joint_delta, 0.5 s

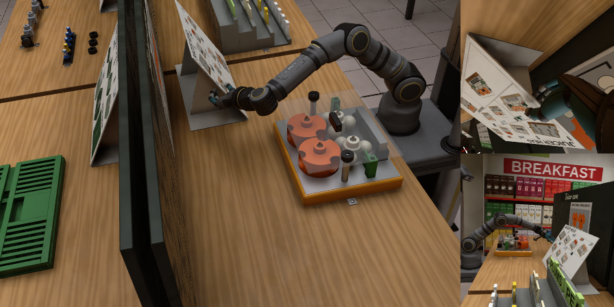R joints 6 40 29 75 -96 74 -8, 624 -80 133, 2 -100 0, 87 2 -50, 23, tips 13 22 104, 18 58 105, 4 57 105. Torso joints 394. Base. Camera 757 1114 949, -9 -74 -67, -98 19 -8

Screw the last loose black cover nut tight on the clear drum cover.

R500500500500500500500485t500507500i500491500m500491500 B500500500
